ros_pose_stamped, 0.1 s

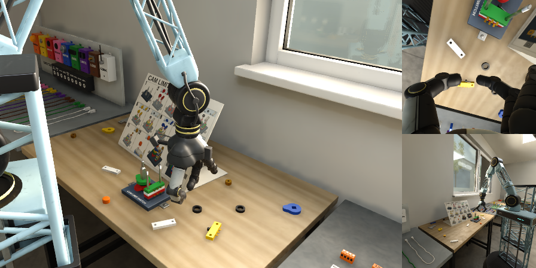R 109 -449 95, 1 0 -100, 68 -73 0, 29, tips 0 -27 158, 30 125 157, 0 25 160, -30 124 157. Camera -610 -166 636, 83 -37 -43, -39 -92 3
pose: {position: {x: 0.1089, y: -0.4495, z: 0.0946}, orientation: {x: -0.930, y: -0.367, z: -0.003, w: 0.001}}
gripper: {position: 0.0292}
thumb: {thumb_x: 0.0000, thumb_y: -0.0274, thumb_z: 0.1575}
index: {index_x: 0.0303, index_y: 0.1246, index_z: 0.1571}
middle: {middle_x: 0.0000, middle_y: 0.0251, middle_z: 0.1600}
ring: {ring_x: -0.0303, ring_y: 0.1244, ring_z: 0.1572}

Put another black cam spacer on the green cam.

pose: {position: {x: 0.1241, y: -0.4785, z: 0.0654}, orientation: {x: -0.982, y: -0.187, z: 0.000, w: -0.003}}
gripper: {position: 0.0293}
thumb: {thumb_x: 0.0000, thumb_y: -0.0275, thumb_z: 0.1576}
index: {index_x: 0.0303, index_y: 0.1246, index_z: 0.1575}
middle: {middle_x: 0.0000, middle_y: 0.0252, middle_z: 0.1599}
ring: {ring_x: -0.0303, ring_y: 0.1244, ring_z: 0.1573}
